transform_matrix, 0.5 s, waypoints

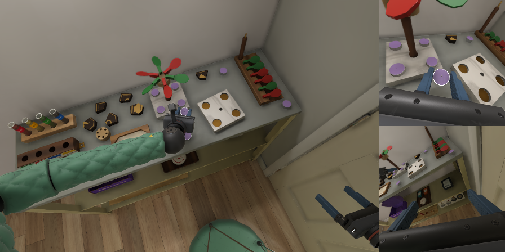R 339 -265 989, 80 32 -50, 21 -94 -26, 110. L 684 214 950, 82 -16 -56, -20 -98 0, 35. Base. Camera 280 160 1696, 41 4 -91, -2 -100 -5
right matrix: 0.555 0.212 0.804 0.339 -0.100 -0.943 0.318 -0.265 0.826 -0.256 -0.502 0.989; gripper: 0.110
left matrix: 0.544 -0.197 0.816 0.684 -0.112 -0.980 -0.161 0.214 0.832 -0.004 -0.555 0.950; gripper: 0.035
base: 0.000 0.000 0.000

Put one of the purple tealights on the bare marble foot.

right matrix: 0.554 0.213 0.805 0.339 -0.100 -0.943 0.318 -0.265 0.827 -0.257 -0.501 0.989
left matrix: 0.531 -0.410 0.742 0.735 -0.244 -0.912 -0.329 0.127 0.811 -0.006 -0.585 0.925; gripper: 0.034
